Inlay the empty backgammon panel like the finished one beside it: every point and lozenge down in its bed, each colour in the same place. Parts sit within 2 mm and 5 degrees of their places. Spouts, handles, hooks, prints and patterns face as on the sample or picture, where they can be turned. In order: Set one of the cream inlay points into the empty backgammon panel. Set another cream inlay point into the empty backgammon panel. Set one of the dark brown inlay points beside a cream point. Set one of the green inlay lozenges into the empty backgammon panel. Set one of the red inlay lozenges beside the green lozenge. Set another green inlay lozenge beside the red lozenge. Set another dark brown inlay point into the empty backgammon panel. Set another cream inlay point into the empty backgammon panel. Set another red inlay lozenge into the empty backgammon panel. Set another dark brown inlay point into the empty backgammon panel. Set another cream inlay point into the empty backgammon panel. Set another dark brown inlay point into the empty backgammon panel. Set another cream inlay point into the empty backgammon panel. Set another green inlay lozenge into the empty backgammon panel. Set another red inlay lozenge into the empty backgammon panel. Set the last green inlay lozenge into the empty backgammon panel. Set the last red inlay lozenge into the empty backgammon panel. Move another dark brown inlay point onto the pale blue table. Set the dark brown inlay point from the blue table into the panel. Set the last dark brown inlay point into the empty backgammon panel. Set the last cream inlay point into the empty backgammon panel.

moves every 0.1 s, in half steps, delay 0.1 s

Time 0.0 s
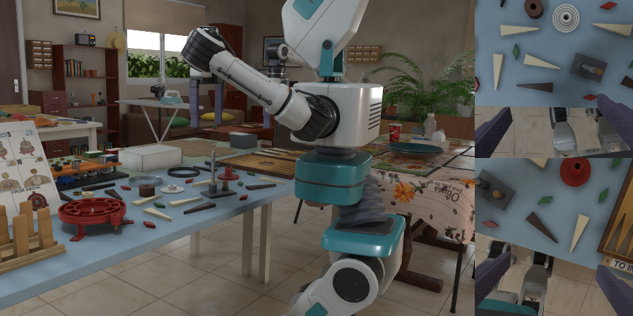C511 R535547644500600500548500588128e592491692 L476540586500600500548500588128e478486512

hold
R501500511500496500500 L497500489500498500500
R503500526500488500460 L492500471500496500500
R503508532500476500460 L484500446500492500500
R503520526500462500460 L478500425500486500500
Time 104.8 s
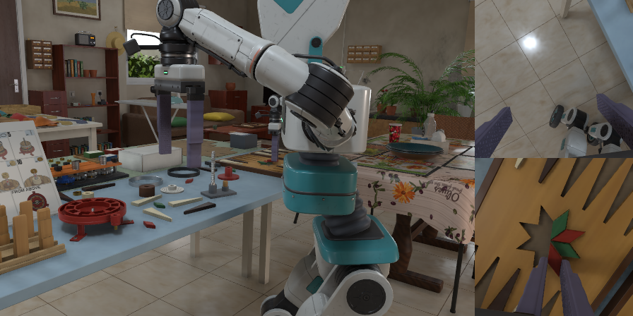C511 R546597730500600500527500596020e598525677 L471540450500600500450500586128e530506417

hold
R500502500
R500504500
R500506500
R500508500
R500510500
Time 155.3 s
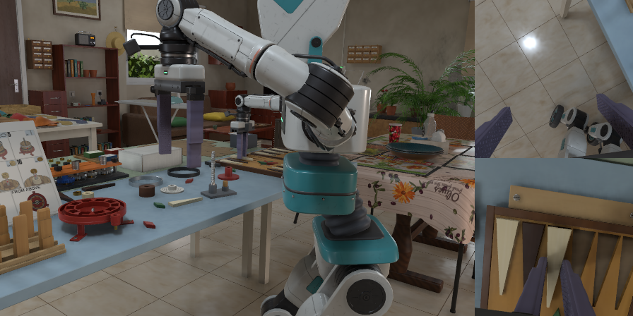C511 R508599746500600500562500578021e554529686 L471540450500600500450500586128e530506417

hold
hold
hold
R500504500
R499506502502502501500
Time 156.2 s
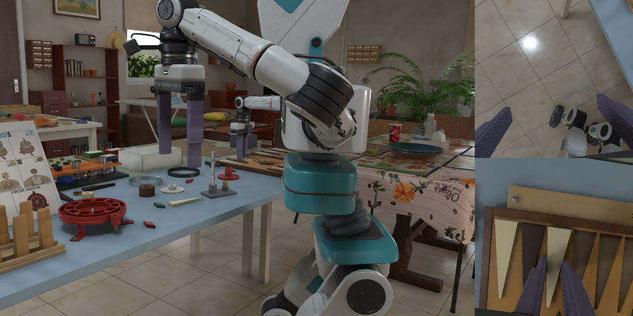C511 R508600746500600500562500578021e555529686 L471540450500600500450500586128e530506417

R499502502
R498502499498500499510
R500502500498500499505
R500502500
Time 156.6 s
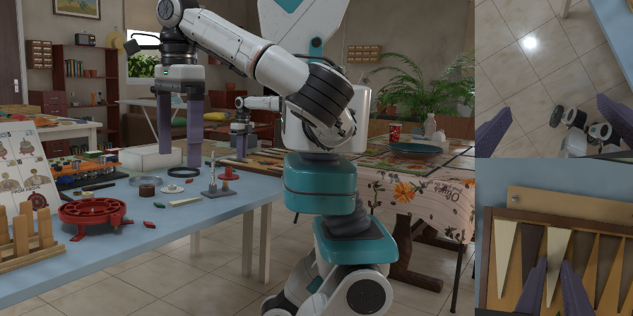C511 R508600746500600499562501578021e554529686 L471540450500600500450500586128e530506417

hold
hold
hold
R500498500
R502486499
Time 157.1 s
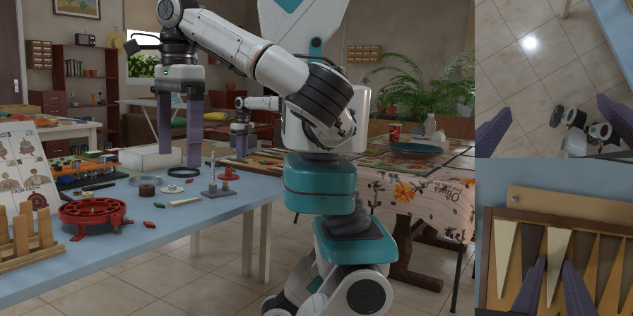C511 R508600746500600499562501578026e553529686 L471540450500600500450500586128e530506417

R505476497
R503482497
hold
hold
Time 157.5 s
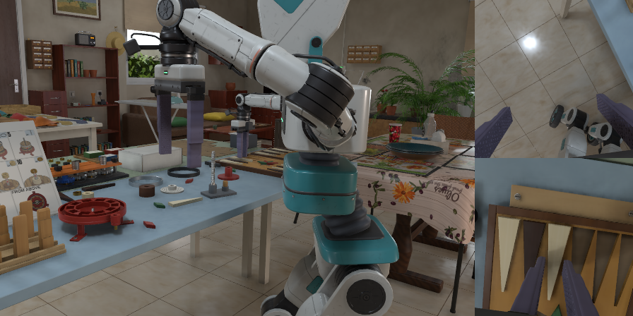C511 R509597745500600499562501578026e555528686 L471540450500600500450500586128e530506417

hold
R500500500502500501481
hold
hold
hold
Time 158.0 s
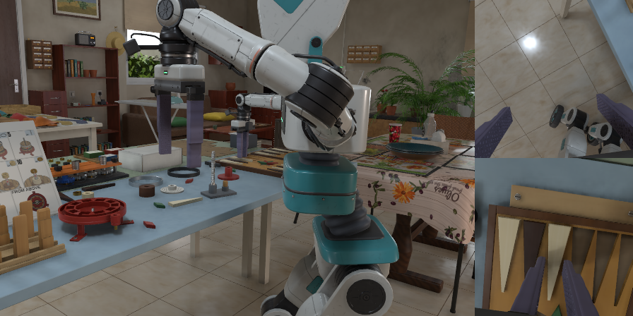C511 R509597745500600500562500578026e556528686 L471540450500600500450500586128e530506417

hold
hold
R500502500
R500506500
R500512500
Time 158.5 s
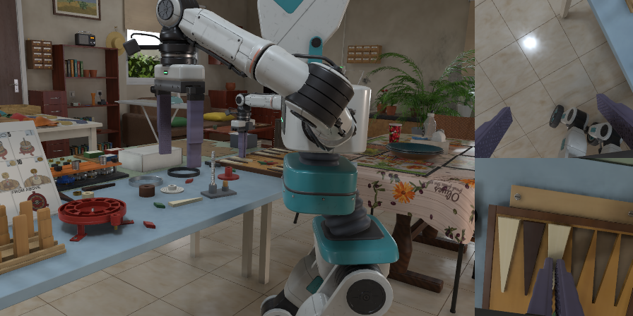C511 R509597745500600500562500578005e556528686 L471540450500600500450500586128e530506417

R500518500
R500522500
R499528502499500498500
R499528502
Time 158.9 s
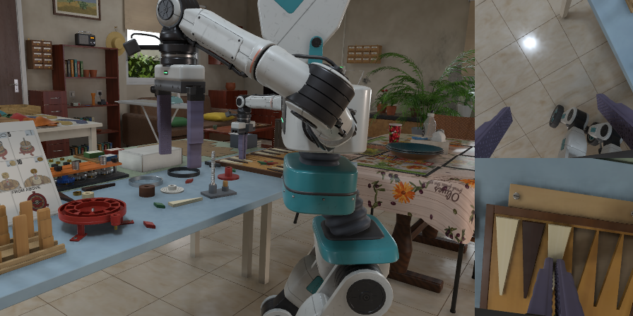C511 R509599745499600501562500578005e556528686 L471540449500600500450500586128e530506417

R499530502
hold
hold
R499508502
R498488499
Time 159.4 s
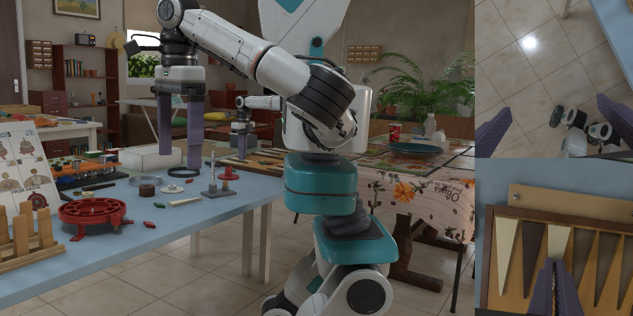C511 R509599745500600500562500578005e554529686 L471540449500600501450499586128e530507417

R498470493500506500500
R495458480502512501535
R489462451500522500500
R480468424499532502500
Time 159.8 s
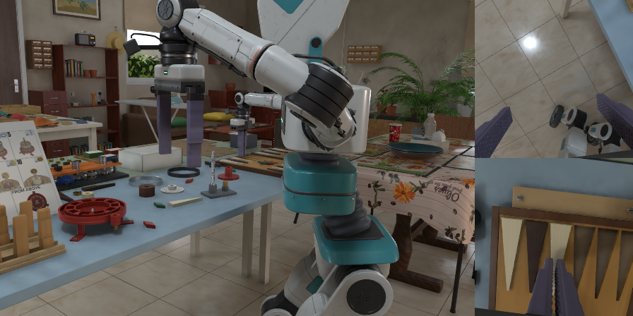C511 R508594743500600501566499575005e557527687 L471540450500600500450500586128e529506417

R478470410499540502500
R478470409498544499500
R476474408498546499500
R476482408498548499500
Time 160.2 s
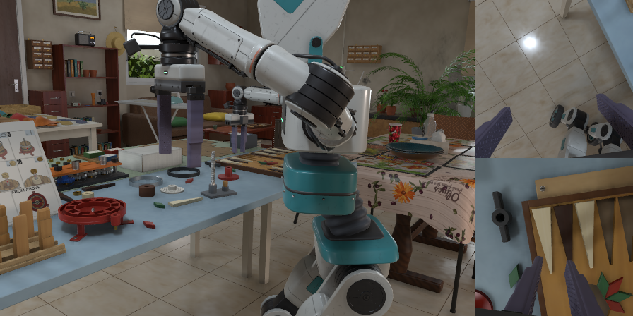C511 R503586723500600501586499550040e569524686 L471540450500600500450500586128e529506417

R478510415498548501500
R481538426498546501500
R487552451498538501500
R493552475498530499500
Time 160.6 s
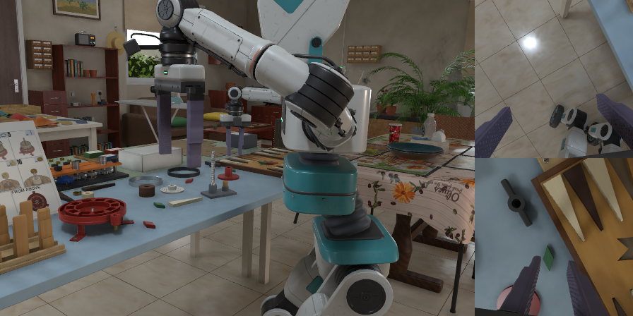C511 R498590706500600501598500518040e571523686 L471540450500600500450500586128e529506417

R498538491498518499500
R499522498498508501500
R500508500
R500502500
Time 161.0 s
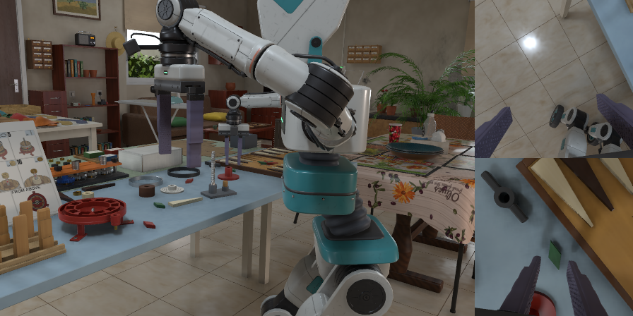C511 R498597704500600500600500506040e570523686 L471540450500600500450500586128e530506417

hold
hold
R500512500500498500496
R501524498500496500500
R502526499500496500500
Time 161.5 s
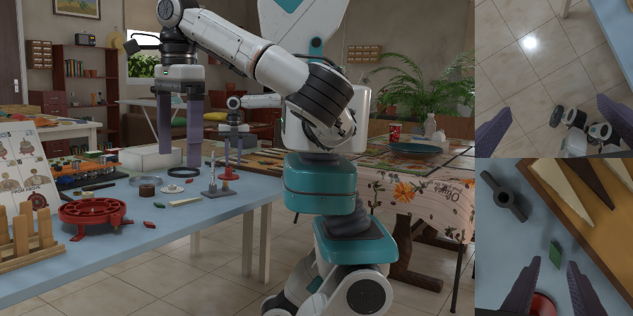C511 R498598704500600500600500506040e570523686 L471540450500600500450500586128e530506417

R500520500
R500512500
R500508500
hold
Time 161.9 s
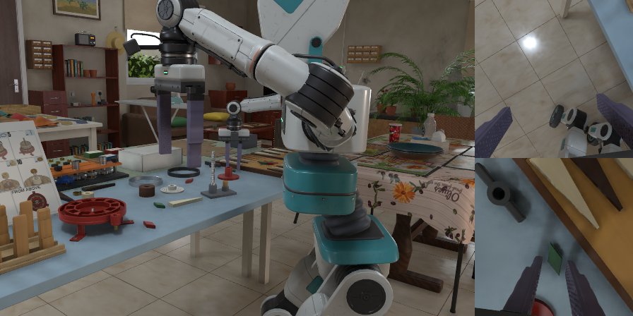C511 R498603704500600500600500508036e570523686 L471540450500600500450500586128e530506417

R500502500
R500500500500500500476
hold
hold
hold
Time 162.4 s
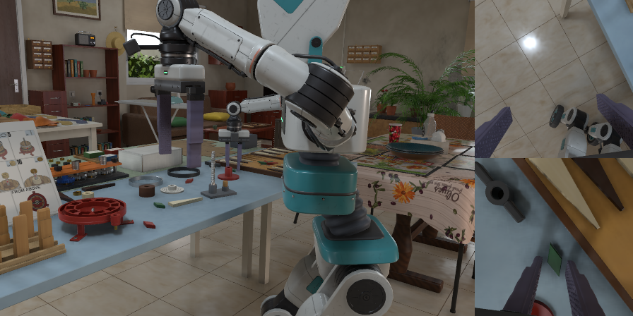C511 R498603704500600500600500508036e570523686 L471540450500600500450500586128e530506417

hold
hold
hold
hold
R500480500500498500490
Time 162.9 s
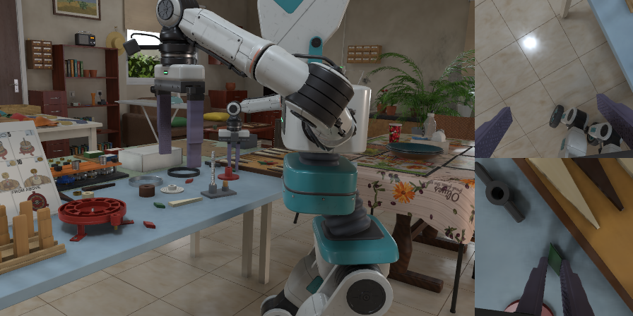C511 R498603704500600500600500508020e570523686 L471540450500600500450500586128e530506417

R502458501500494500500
R509432505500490500500e515502500
R520418510501486498500
R545432519501484498500
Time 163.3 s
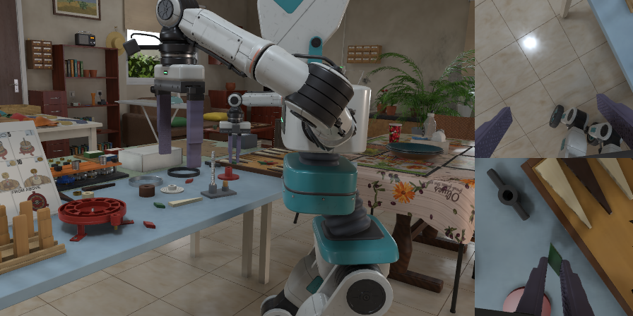C511 R500590705500600500599500515020e573523685 L471540450500600500450500586128e530506417

R569462528500482500500
R581492536500480500500
R587514537500480500500
R589524540500482500500e560490478
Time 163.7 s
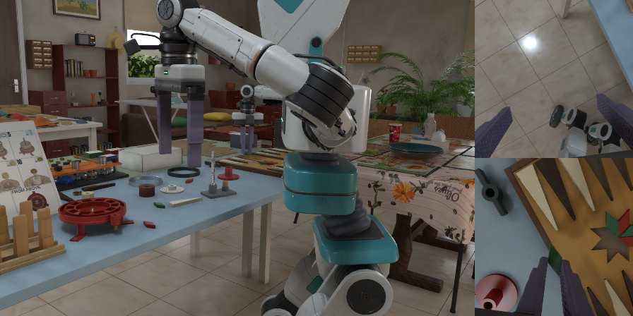C511 R517586712500600500596500530020e586519682 L471540450500600500450500586128e530506417

R591524538500482500500e557496477
R589522538500480500500
R587520537501480498500
R568524532501484498500
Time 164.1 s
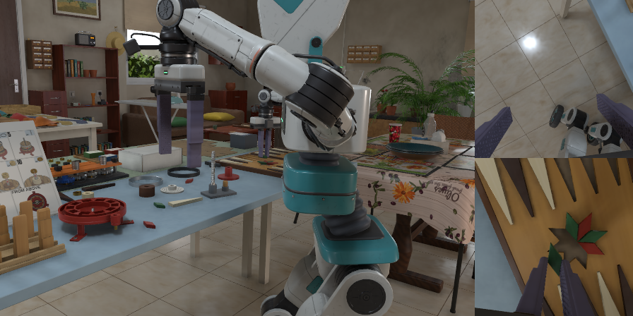C511 R537591720500600500590500543020e598518676 L471540450500600500450500586128e530506417

R546528521501488498500
R524524511
R507516504500498500500
R502508501
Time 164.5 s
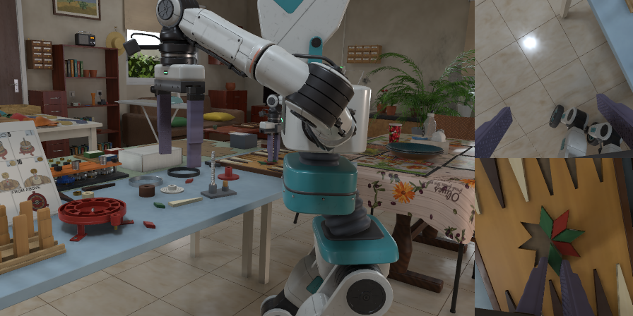C511 R543596723500600500588500548020e600518675 L471540450500600500450500586128e530506417

hold
hold
R500502500
R500504500
R500508500
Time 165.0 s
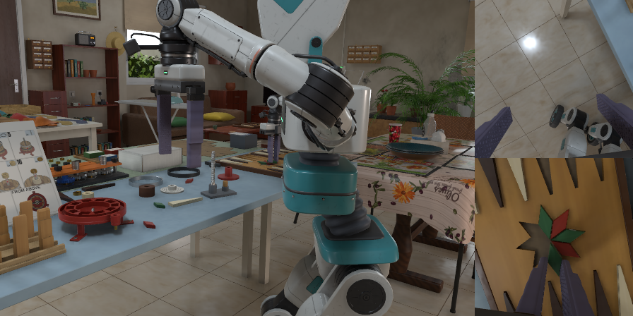C511 R543597723500600500588500548020e600518675 L471540450500600500450500586128e530506417

R500510500
R500508500
R500508500
R500510500
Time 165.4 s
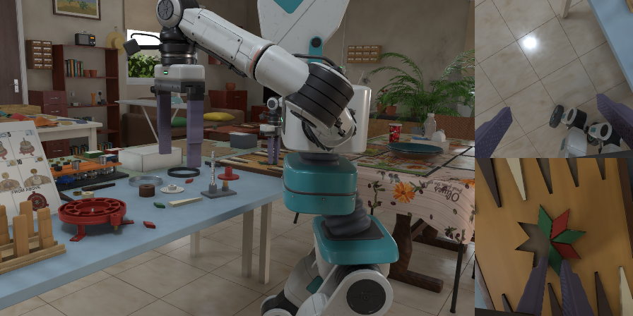C511 R543599723500600500588500548020e600518675 L471540450500600500450500586128e530506417

R500508500502500501510
R500504500500500500506
R500502500
hold
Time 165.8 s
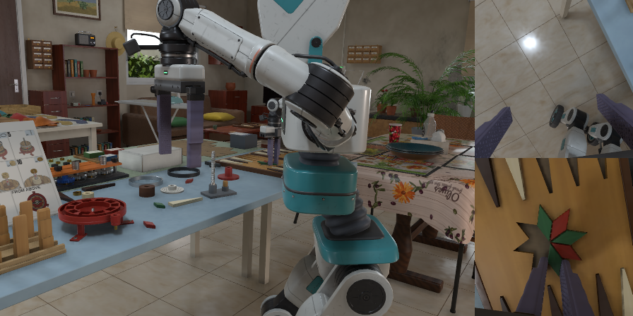C511 R543600723500600500588500548025e600519675 L471540450500600500450500586128e530506417

hold
hold
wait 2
R500488500
R498476499500498500500
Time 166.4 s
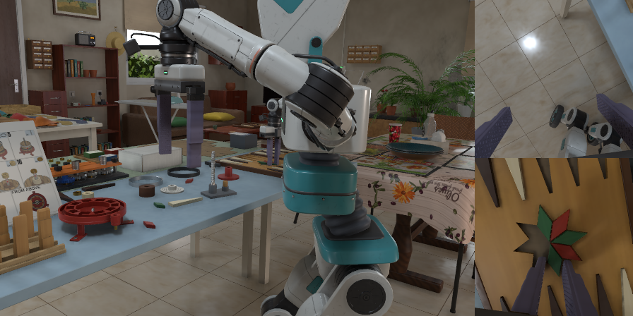C511 R543600723500600500588500548026e600518675 L471540450500600500450500586128e530506417

R493468496502494501500
R480466490500490500514
R452466478500482500500
R425472464500472500500e468506518
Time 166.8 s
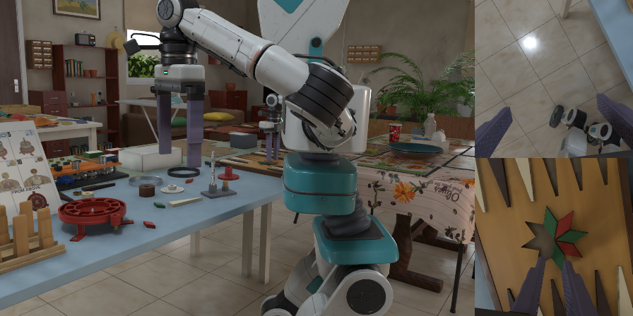C511 R540593721500600500585500553026e598518676 L471540450500600500450500586128e530506417

R413480456500464500500e458514523
R409488453500460500500
R410492450500458500500
R413496446500458500500
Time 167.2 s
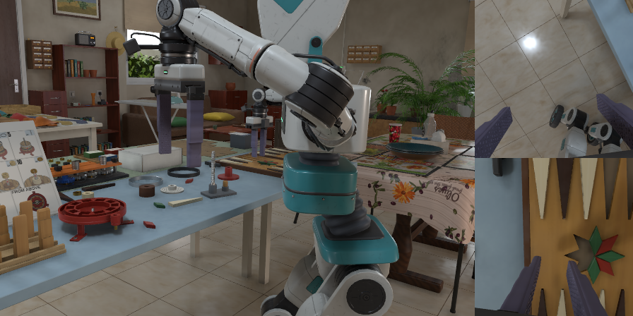C511 R521589712500600500567500575040e588520681 L471540450500600500450500586128e530506417

R412494444500458500500
R414492442498458499500
R415492441498458501500
R417492439499460502500
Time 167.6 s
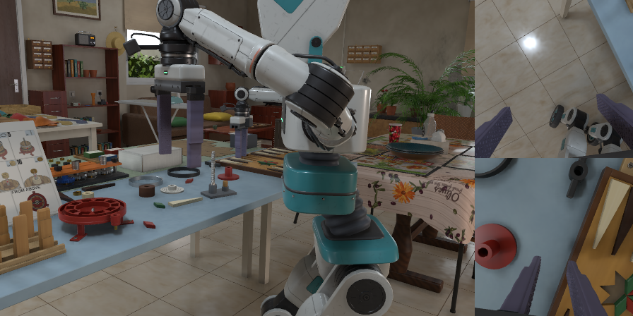C511 R502587699501600500539500592040e573523685 L471540450500600500450500586128e530506417

R420490436500460500500
R421490434500458500500
R422492432499458502500
R424492431499458502500
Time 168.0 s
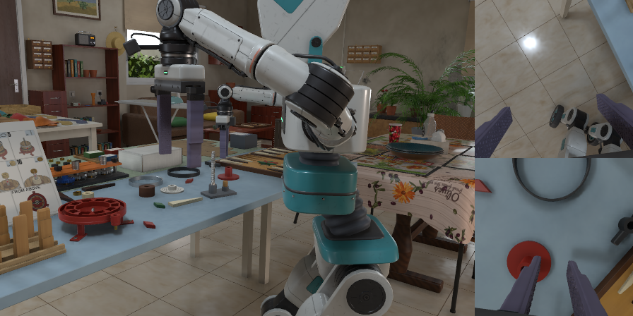C511 R484585685500600500508500600040e556527686 L471540450500600500450500586128e530506417

R427492429500458500500
R427494427500460500500
R430496424500460500500e420502481
R434502423500458500500e424504474
